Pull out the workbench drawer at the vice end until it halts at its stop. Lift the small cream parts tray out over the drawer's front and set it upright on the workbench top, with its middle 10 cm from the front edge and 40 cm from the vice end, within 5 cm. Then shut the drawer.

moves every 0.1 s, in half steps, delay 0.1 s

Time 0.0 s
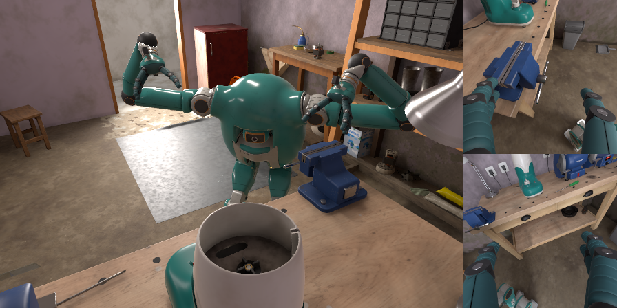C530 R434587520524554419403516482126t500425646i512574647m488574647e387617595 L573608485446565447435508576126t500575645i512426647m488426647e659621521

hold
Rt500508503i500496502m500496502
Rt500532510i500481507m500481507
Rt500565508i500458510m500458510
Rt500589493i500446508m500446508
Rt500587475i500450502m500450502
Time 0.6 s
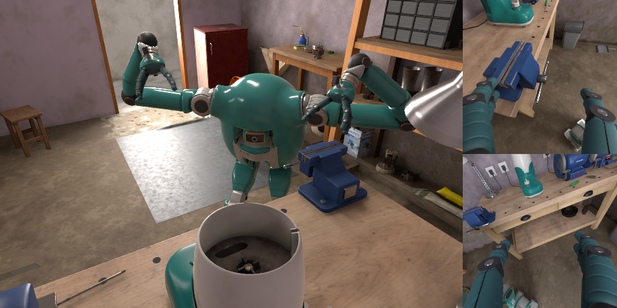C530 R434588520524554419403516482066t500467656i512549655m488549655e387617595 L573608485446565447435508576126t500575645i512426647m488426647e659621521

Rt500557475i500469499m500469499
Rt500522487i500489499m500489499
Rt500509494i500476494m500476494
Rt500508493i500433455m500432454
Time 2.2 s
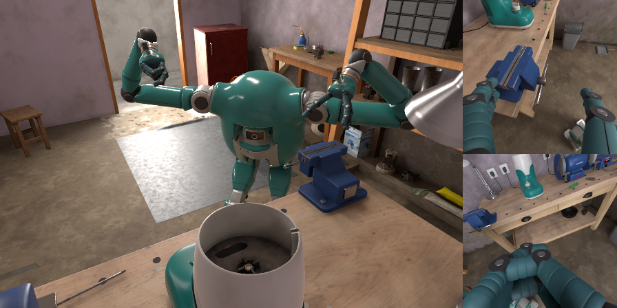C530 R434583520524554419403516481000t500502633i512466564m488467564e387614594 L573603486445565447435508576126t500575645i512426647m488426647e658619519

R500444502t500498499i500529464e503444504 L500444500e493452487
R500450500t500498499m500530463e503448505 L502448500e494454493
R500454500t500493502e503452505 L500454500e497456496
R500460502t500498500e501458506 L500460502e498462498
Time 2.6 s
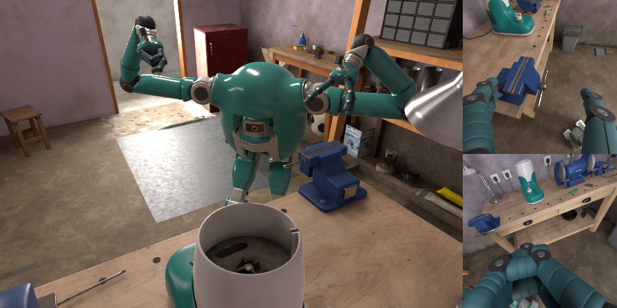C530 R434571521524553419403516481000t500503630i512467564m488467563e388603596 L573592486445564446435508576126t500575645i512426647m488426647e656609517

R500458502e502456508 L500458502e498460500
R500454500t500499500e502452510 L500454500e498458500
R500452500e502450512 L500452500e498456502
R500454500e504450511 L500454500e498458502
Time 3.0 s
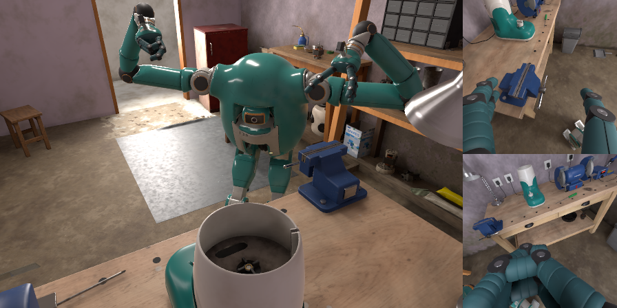C530 R434560521524553419403516481000t500502630i512467563m488467563e389590598 L573581486445564446435508576126t500575645i512426647m488426647e656597516

R500462498e502458512 L500462498e498462502
R499476496e503468514 L500476498e499474504
R497492495502500500500 L499490496502500500500e498490498
R497502496 L499500496e494500493
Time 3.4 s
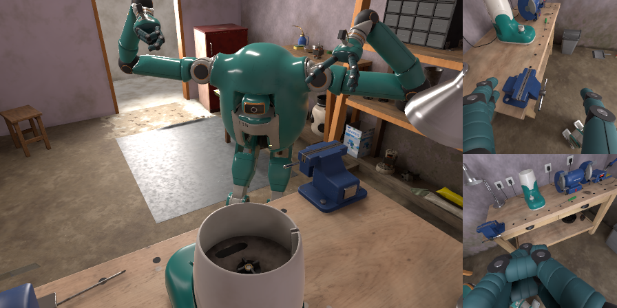C530 R434554520524554419403516481000t500502630i512467563m488467563e389582600 L573575486445565447435508576126t500575645i512426647m488426647e655592517

R500502498
hold
hold
hold
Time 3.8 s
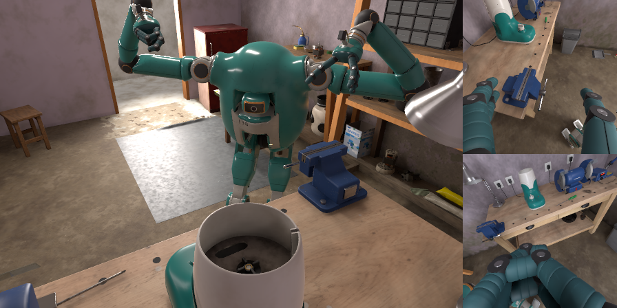C530 R434555520525554419403516481000t500502630i512467563m488467563e389583600 L573575485445565447435508576126t500575645i512426647m488426647e655592516

E500509
E500531
E500553
E500561
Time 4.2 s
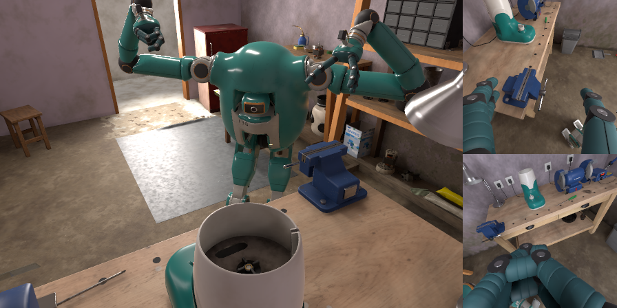C530 R434555520524554419403516481000t500502630i512467563m488467563e389583600 L573575485445565447435508576126t500575645i512426647m488426647e655592516

E500547
hold
hold
hold
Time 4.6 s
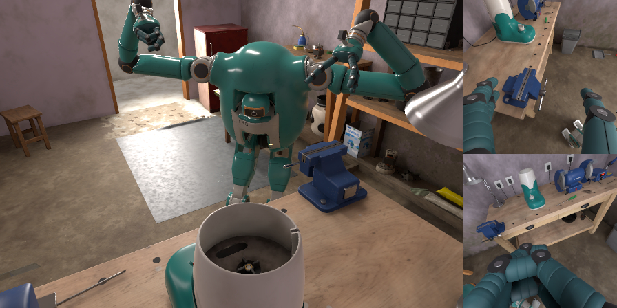C530 R434555520524554419403516481000t500502630i512467563m488467563e389583600 L573575485445565447435508576126t500575645i512426647m488426647e655592516

hold
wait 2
R505520485496492501500
R510544467490484502500
R514562450486478503500
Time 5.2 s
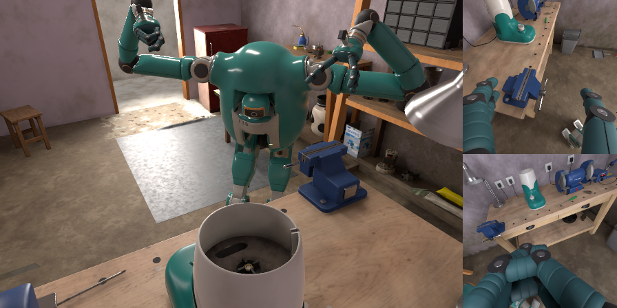C530 R435558518527552419404515477000t500502630i512467563m488467563e389587600 L573575485445565447435508576126t500575645i512426647m488426647e655592516

R520572441485474505500 L500500500
R526578437484474510500e503566483
R528580437484476511500e504560481
R532578436484478513500e506540478
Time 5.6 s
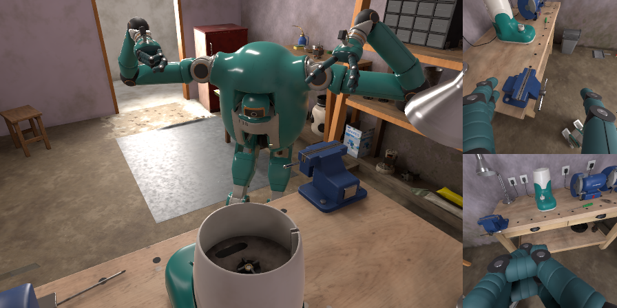C530 R439571507538546420408508461000t500502630i512467563m488467563e389598598 L573575485445565447435508576126t500575645i512426647m488426647e655592516

R536578435487482517500e503528475
R536574437488484519500e502516471
R540574437488486521500e501512465
R540572437488490523500e503512454
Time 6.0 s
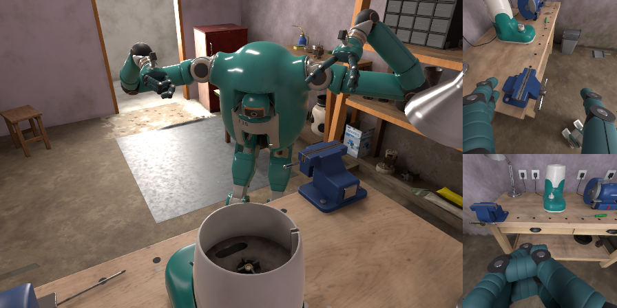C530 R448590491545543422416491447000t500502630i512467563m488467563e390605590 L573575485446565447435508576126t500575645i512426647m488426647e655592516

R542572436489492525500
R544572436489494527500
R544572438489496527500
R546572437490498529500
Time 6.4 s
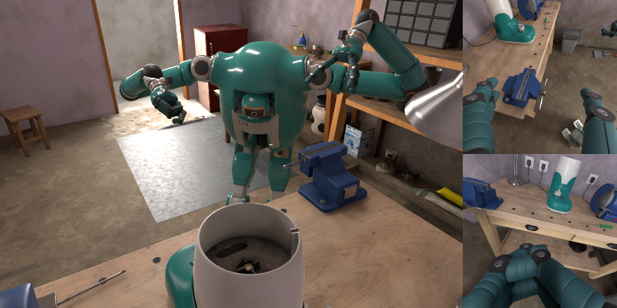C530 R456604479542545421422474443000t500502630i512467563m488467563e391608580 L573575485446565447435508576126t500575645i512426647m488426647e655592516

R548572437490500531500
R548570437490500531500
R547570439490502533500
R549572439488502533500
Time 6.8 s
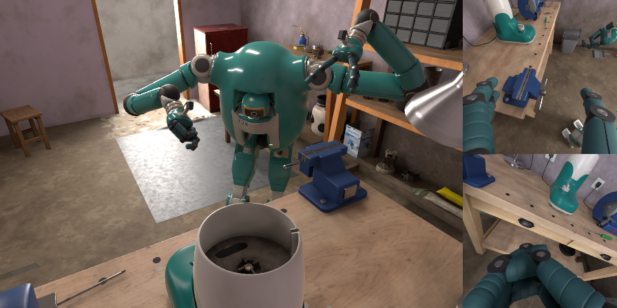C530 R468622464532547418433451445000t500502630i512467563m488467563e402622560 L573575485446565447435508576126t500575645i512426647m488426647e655592516

R549574439488502533500
R547574439488504533500
R544574438488504533500
R545576440488502533500e564536454
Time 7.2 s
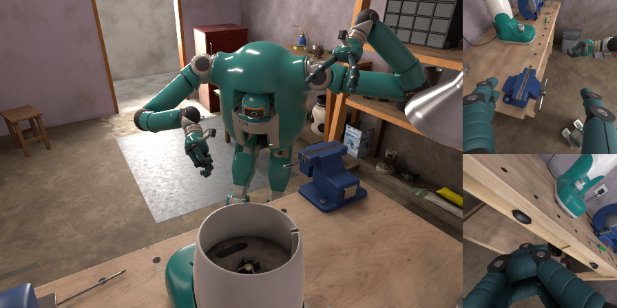C530 R478636452521547414445433450000t500502630i512467563m488467563e412631551 L573575485446565447435508576126t500575645i512426647m488426647e655592516

R545576440487502535500e565532458
R543578440487502533500e570532463
R540578439488500533500e571528467
R538580439488498533500e573524468
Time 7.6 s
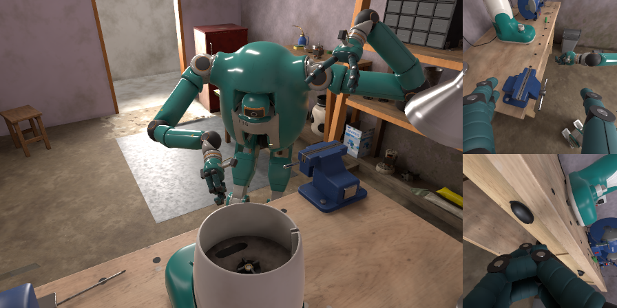C530 R489655437508541409466416458000t500502630i512467563m488467563e431640540 L573575485446565447435508576126t500575645i512426647m488426647e655592516

R536582439486498531500e576522472
R535582442486498530500e580518473
R531578444490498529500
R525568452491496524500
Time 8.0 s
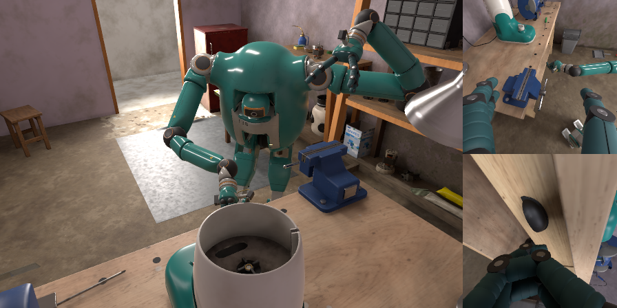C530 R497672425501533406488406467000t500502630i512467563m488467563e448643534 L573575485446565447435508576126t500575645i512426647m488426647e655592516

R517556462493496518500
R506532478496498511500
hold
hold
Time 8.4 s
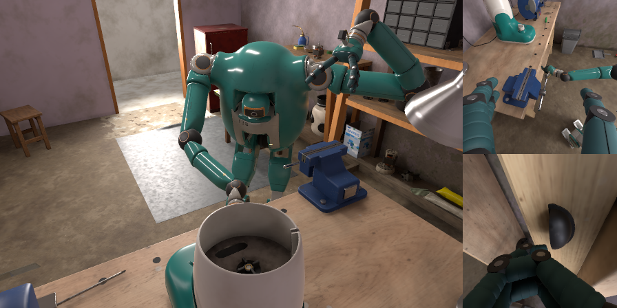C530 R501681418500529404500404471000t500502630i512467563m488467563e457644532 L573575485446565447435508576126t500575645i512426647m488426647e655592516

hold
R498502500t500499501
hold
R501502494
R507502484
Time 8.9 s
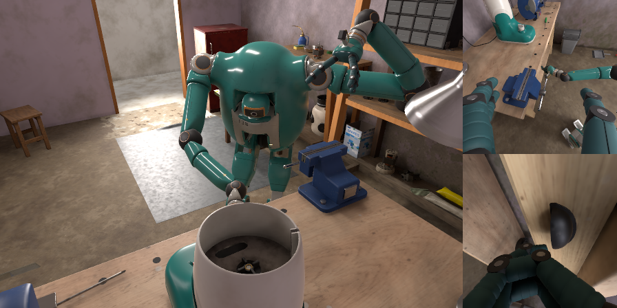C530 R501681418500529404500404471000t500503630i512467563m488467563e457644532 L573575485445565447435508576126t500575645i512426647m488426647e655592516

R512502477
R513504475
R510498478
R507488484
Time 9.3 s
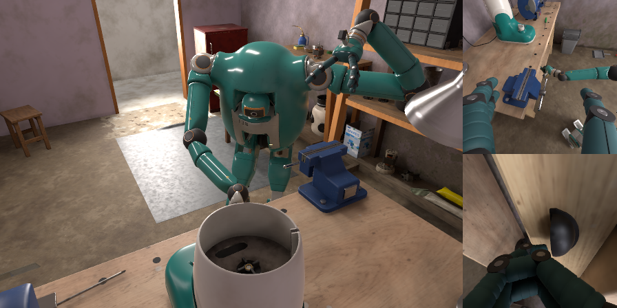C530 R503682414500529404500404471000t500503630i512467563m488467563e463642529 L573575485445565447435508576126t500575645i512426647m488426647e655592516

R506478491
R504476497
R498476502
R494480509t500501500
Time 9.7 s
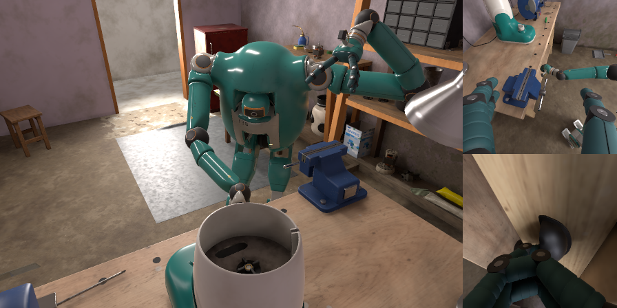C530 R504678412500529404500404471000t500501632i512467563m488467562e463640527 L573575485445565447435508576126t500575645i512426647m488426647e655592516

R488484519e467502507
R482488530t500507495e458508513
R474492544500502500500t500509494e448516525
R467494556t500510494
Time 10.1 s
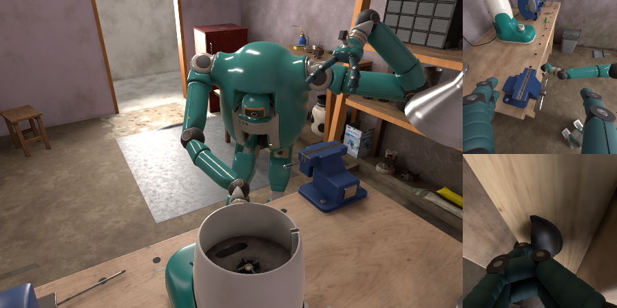C530 R503677415500529404500404471000t500496637i512467562m488467562e456642530 L573575485445565447435507576126t500575645i512426647m488426647e655592516

R459494570t500511494
R454494581t500512494
R448494593e417520564
R445492599t500513494e415514571
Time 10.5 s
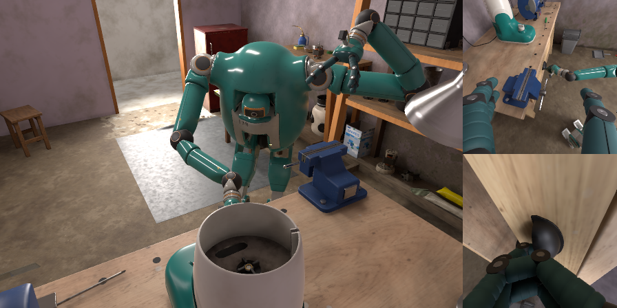C530 R495677429500530405499405470000t500498638i512467562m488467562e442647541 L573575485445565447435507576126t500575645i512426647m488426647e655592516

R442492604e418512576
R442492604t500514492e423508579
R442492604t500516491e427502583
R442492602e432494586
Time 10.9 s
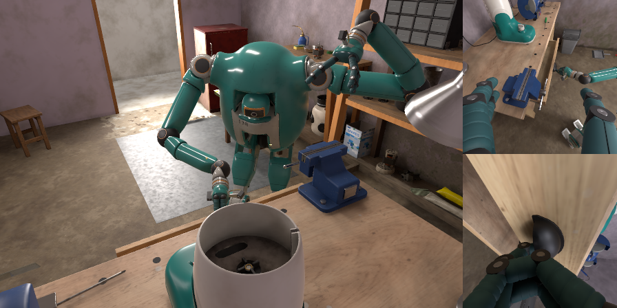C530 R486677448500530405500405470000t500498639i512468562m488468561e430649553 L573575485445565447435507576126t500575645i512426647m488426647e655592516

R442492604e435488589
R442492604t500515490e437482591
R443492602m500531465e441476590
R445492599e447470591
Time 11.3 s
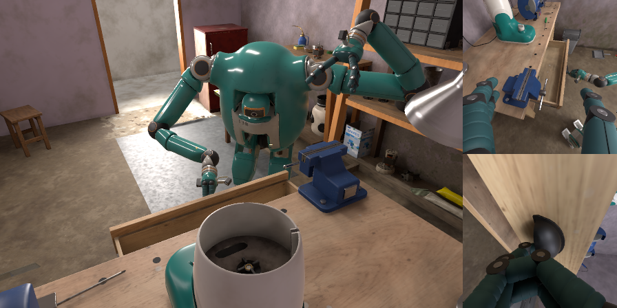C530 R475677468500530405500405470000t500499639i512468561m488468561e417648571 L573575485445565447435508576126t500575645i512426647m488426647e655592516

R448492593t500515490e452466585
R454492583m500531465
R461492569t500515490
R467492558
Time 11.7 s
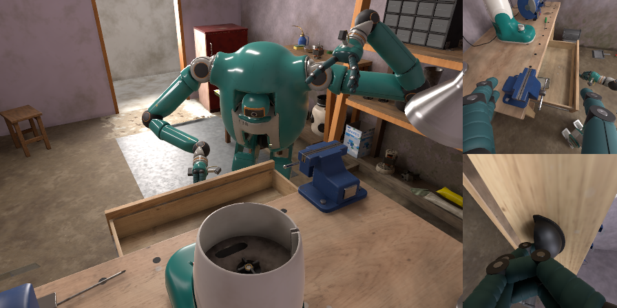C530 R464677489500530405500405470000t500500639i512468561m488468561e406640591 L573575485445565447435508576126t500575645i512426647m488426647e655592516

R476492542t500515489
hold
hold
Rt500514491
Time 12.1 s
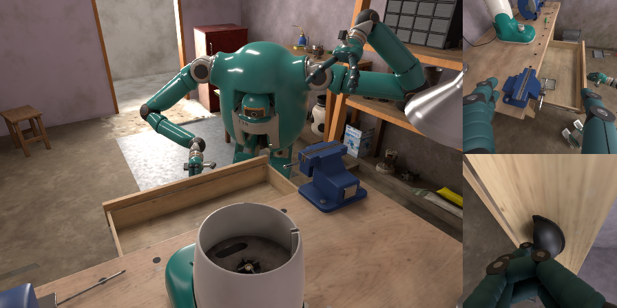C530 R460677495500530404500404470000t500502637i512468561m488468561e404638595 L573575485445565447435508576126t500575645i512426647m488426647e655592516

hold
Rt500513492i500528467
Rt500510494
hold
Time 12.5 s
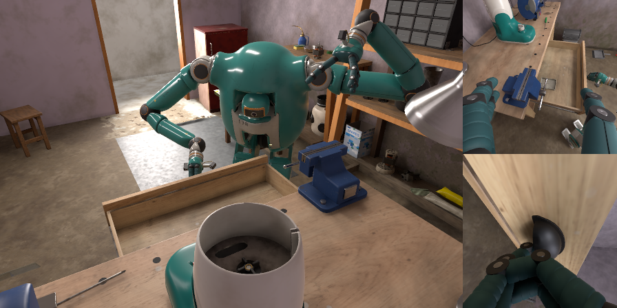C530 R460677495500529404500404471000t500502637i512468561m488468561e404638595 L573575485445565447435508576126t500575645i512426647m488426647e655592516

R497492507
R494492509
R492492512t500510494
R491494516
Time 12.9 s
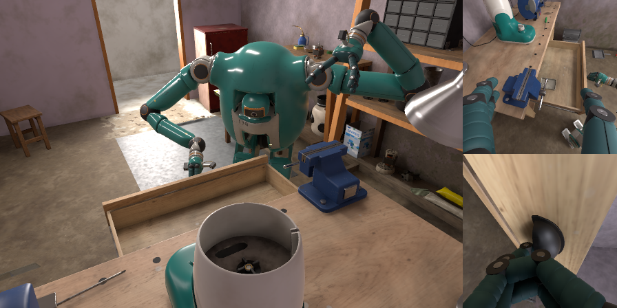C530 R460677495500529404500404471000t500501638i512468561m488468561e404638596 L573575485445565447435508576126t500575645i512426647m488426647e655592516

R490494519
R490494519
R489494517
R489494517
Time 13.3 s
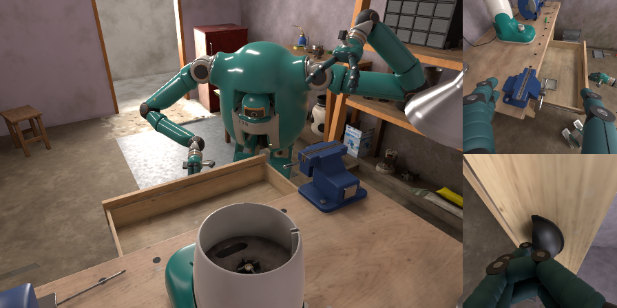C530 R459677497500529404500404471000t500501638i512468561m488468561e403636598 L573575485445565447435508576126t500575645i512426647m488426647e655592516

R490494519
R500500502500500500500
R498498500
Rt500512492
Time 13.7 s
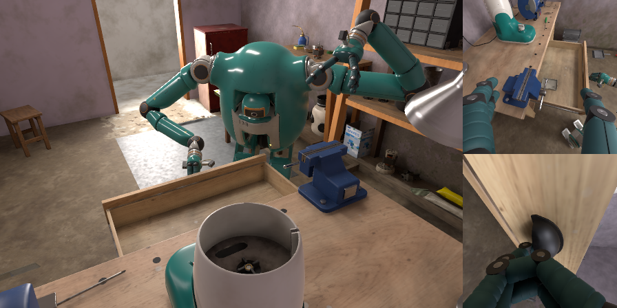C530 R459677497500529404499404471000t500501638i512468561m488468561e404637598 L573575485445565447435508576126t500575645i512426647m488426647e655592516

R497496505m500528466
hold
hold
R497494505m500529466 L492506479505502505500t500497500i500504500m500504500
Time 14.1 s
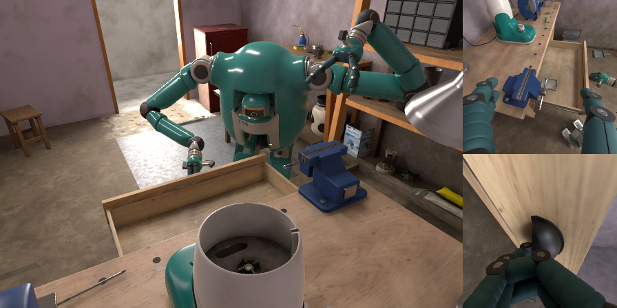C530 R459677497500529404499404471000t500502637i512468561m488468561e404637598 L573575485445565447435508576126t500575645i512426647m488426647e655592516

L484514452512506510500t500495500i500505500m500505500
Rt500510494 L476522433517506513500t500495500i500505500m500505500
R497494505500500502500 L466528423520504516500t500497501i500502501m500502501
L451532420519498514500t500490503i500508502m500508502
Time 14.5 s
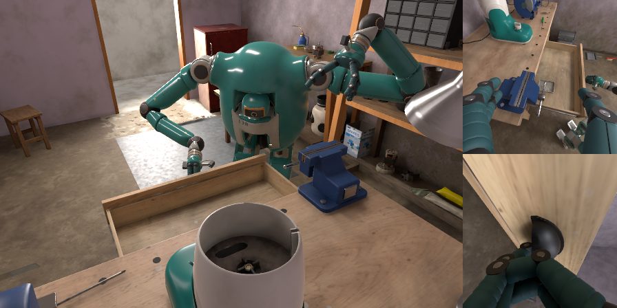C530 R459677497500529404499404471000t500502637i512468561m488468560e404637598 L569578476440565454438497578123t500571646i512431647m488431647e655594515

L442532426519490510500t500498501i500502501m500502501
L449524453511486506500t500493502i500507501m500507501
L461516479504486501500t500489502i500509502m500509502
L466512493502486500500t500502499i500498499m500498499
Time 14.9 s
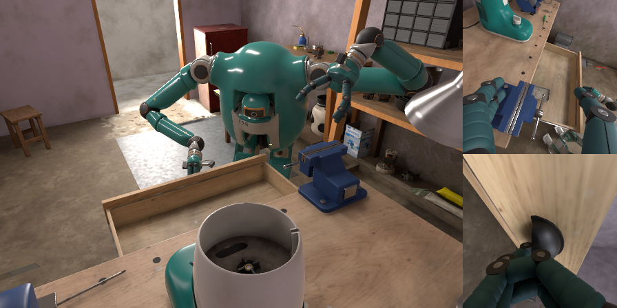C530 R459677497500529404500404471000t500502637i512468561m488468560e404637598 L559585462437566460434482573113t500565648i512435648m488435648e653584514

L466512493502486498500t500507497i500494498m500494498e491432504
Rt500510495 L470512494502486498500e485446495
L475512497502484498500e481476479
L474512503501484496500e475502460
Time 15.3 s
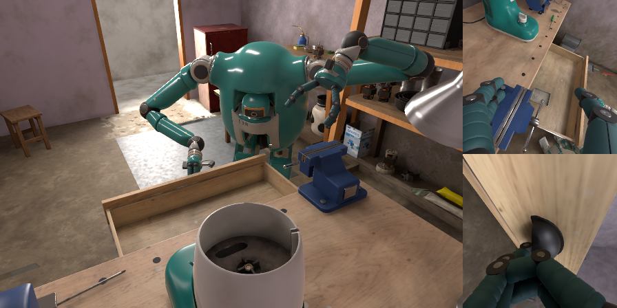C530 R459677497500529404500404471000t500502638i512468561m488468560e404637598 L552588459443568455427482566116t500567646i512434647m488434647e651570514

Ri500530466 L473512508499484494500
L471512508498482492500
L464516514498476488500
L457520521497470486500
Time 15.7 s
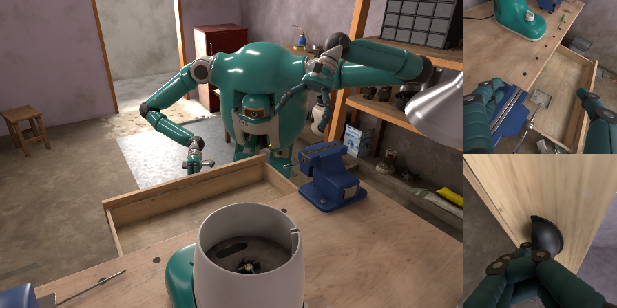C530 R459677497500529404500404471000t500501638i512468561m488468560e403637598 L546591460452571448418486556119t500569645i512433647m488433647e644574503

Rt500511493 L456520525497468484500e396500413
L459520527497466484500e386484426
L461522529495466485500e381478437
L463526528495468485500e378470454
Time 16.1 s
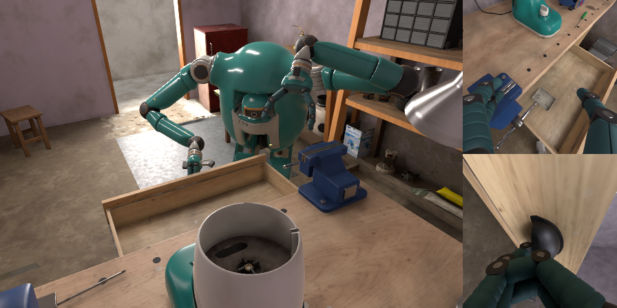C530 R459677497500529404500404471000t500501638i512468561m488468560e404637598 L537596465477573436406498533120t500569645i512433647m488433647e616574481

L463528530496468482500e384460465
L465528530495468485500e384446483
L465534530495468485500e389430498
L469538529495466487500e391430508
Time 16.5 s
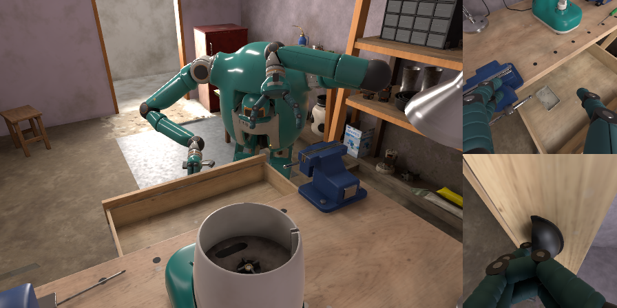C530 R459677497500529404500404471000t500501638i512468561m488468560e404637598 L530602471501571430401511509120t500569645i512433647m488433647e591562476

L471542526495466487500e392450512
Re498494502 L472548524496466489500e395468518
L473558520496466491500e402482518
L475568515496466493500e406498520
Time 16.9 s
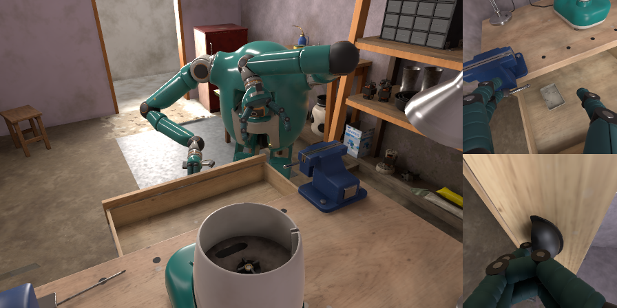C530 R459677497500529404500404471000t500502638i512468561m488468560e404637598 L525610475524567430403519486120t500569645i512433647m488433647e574555478

L477580507497466496500e411502525
L479592498496468501500e419506525
L487600486497472505500e433510522
L493602475498478511500e452514516
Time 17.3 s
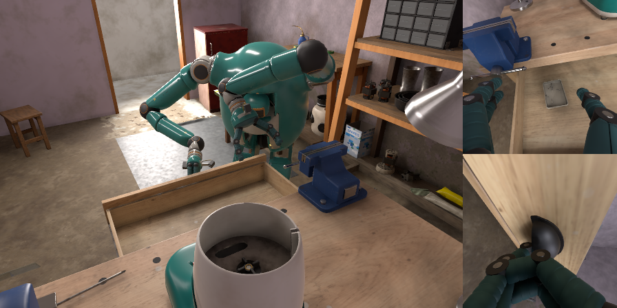C530 R459677497500529404500404471000t500501638i512468561m488468560e404637598 L520630476545564437411521459120t500569645i512433647m488433647e550556484

L499600464497486515500e479538496
L504594458497490517500e500554482
L509594453498494519500
L508590451496498521500e529562472
